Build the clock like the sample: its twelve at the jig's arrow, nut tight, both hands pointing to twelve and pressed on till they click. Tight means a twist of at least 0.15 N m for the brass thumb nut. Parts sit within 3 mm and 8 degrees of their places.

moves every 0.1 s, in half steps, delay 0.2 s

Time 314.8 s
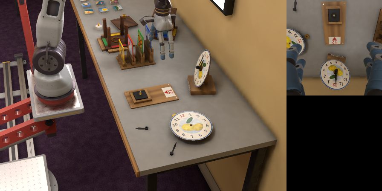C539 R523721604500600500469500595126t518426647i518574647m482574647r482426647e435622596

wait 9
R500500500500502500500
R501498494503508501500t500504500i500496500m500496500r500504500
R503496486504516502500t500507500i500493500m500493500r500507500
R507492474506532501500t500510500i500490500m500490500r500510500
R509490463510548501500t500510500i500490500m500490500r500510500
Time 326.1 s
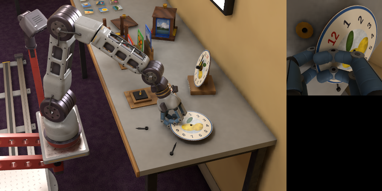C539 R543779551546587480579450464000t518485631i518479606m482479606r482485631e431686588

hold
Rm500501502
hold
R500496500499500498500
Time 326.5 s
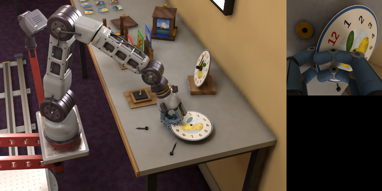C539 R543779551546587480579450464000t518485631i518479606m482479607r482485631e431686588

R500492500497500495500
R498486501495502489500
R497480507494504487500
R489472517494514487500
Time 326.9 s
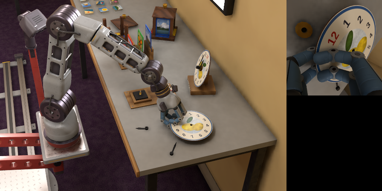C539 R543778551549584478577446465000t518485631i518479606m482479607r482484631e429686589

R483468528494524492500
R474464544497536495500
R467468555499546498500
R460474567500558500500
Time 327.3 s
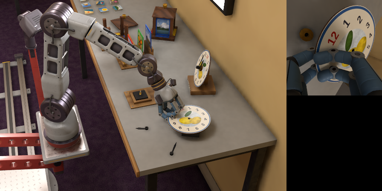C539 R540771556549580466567440455000t518485631i518479606m482479607r482484631e422685592

R455480577500566500500
R451486582499570498500
R451494585499570498500
R449500586500570500500
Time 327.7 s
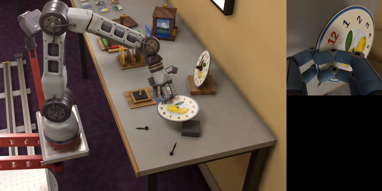C539 R530767571530580448540440431000t518485631i518479606m482479607r482484631e422685595

R449502586503570501500
R450504584503572501500
R453506581501572502500
R458510574502570503500
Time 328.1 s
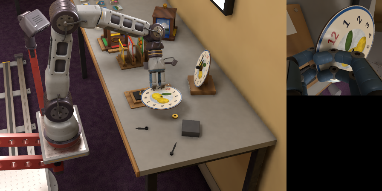C539 R519766589502580440501440420000t518485631i518479606m482479607r482484631e431686600

R462514566506566501500
R469516551506558501500
R479516538506548501500
R487514523504534499500
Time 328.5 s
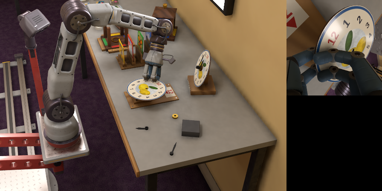C539 R510769603475581446465441427000t518485631i518479606m482479607r482484631e440689605

R490510514504522499500
hold
R499502503
R501500502500500500500
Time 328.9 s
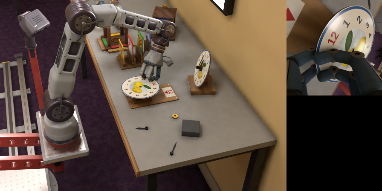C539 R507771607466582454453443433000t518485631i518479606m482479607r482484631e443690606

hold
hold
R500504500503500501500
R501508502504500499500
R501510502506502501500
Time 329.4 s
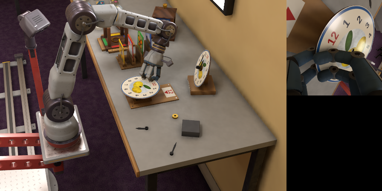C539 R507771607466582454452443433000t518485631i518479606m482479607r482484631e443690606

R501510502
R501512502503500501500
R500512500
R500512500
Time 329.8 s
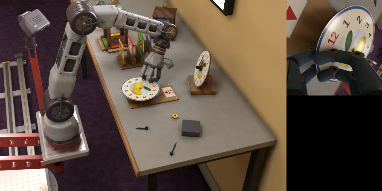C539 R508773607466583457452445431000t518485631i518479606m482479607r482484631e444690605

R500510500
R500508500
R500506500
R500506500
